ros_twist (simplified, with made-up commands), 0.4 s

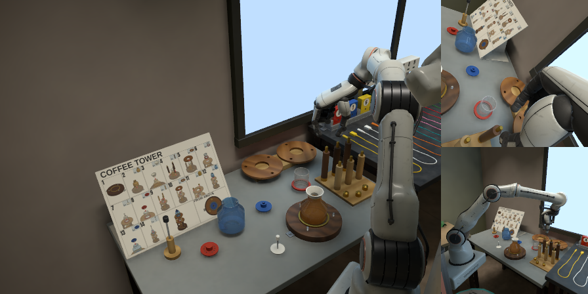R 462 -481 232, -2 2 -100, 86 51 0, 27, tips 21 33 177, 22 99 178, 9 62 106, -14 57 94, -30 55 85. Base. Camera -84 663 935, 59 -62 -52, -75 -66 -7

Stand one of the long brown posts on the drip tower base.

twist: {linear: {x: 0.008, y: -0.019, z: -0.070}, angular: {x: 0.00, y: 0.00, z: -0.02}}
gripper: {position: 0.023}
thumb: {thumb_x: 0.000, thumb_y: 0.011, thumb_z: -0.001}
index: {index_x: 0.000, index_y: -0.009, index_z: 0.000}
middle: {middle_x: 0.000, middle_y: 0.000, middle_z: -0.003}
ring: {ring_x: -0.002, ring_y: 0.000, ring_z: 0.000}
little: {little_x: 0.000, little_y: 0.000, little_z: 0.000}
cmd_vel: {linear: {x: 0.000, y: 0.000}, angular: {z: 0.000}}
